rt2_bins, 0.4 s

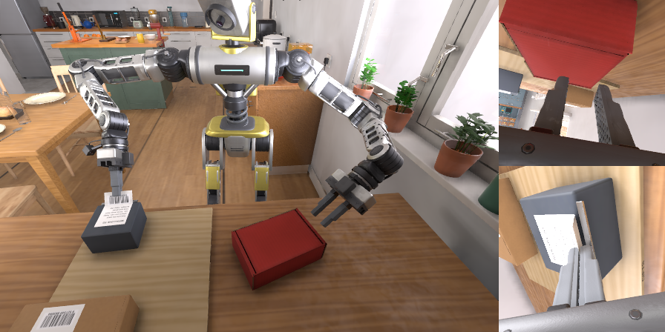R 439 -315 115, 64 11 -76, -75 -13 -65, 0. L 518 254 122, 33 -69 -65, 90 44 -1, 28. Base. Camera 910 79 564, -81 -2 -59, -3 100 1

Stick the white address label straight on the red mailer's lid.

0 132 129 138 128 128 128 254 128 128 128 128 128 128 190 128 128 128
